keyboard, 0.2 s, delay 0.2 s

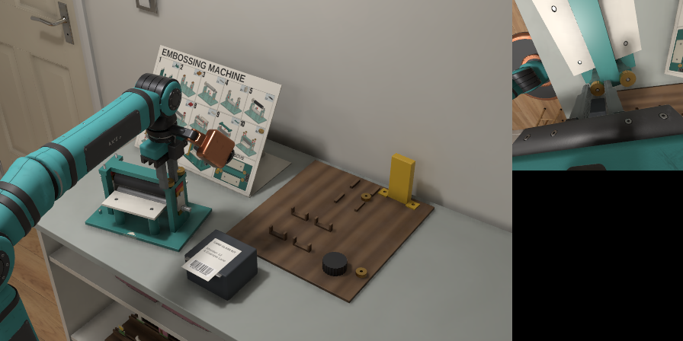R -233 954 1315, 0 100 0, 54 0 84, 24. Base. Camera 1117, -2 58 81, 100 3 0

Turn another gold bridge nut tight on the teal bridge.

> e24 x24
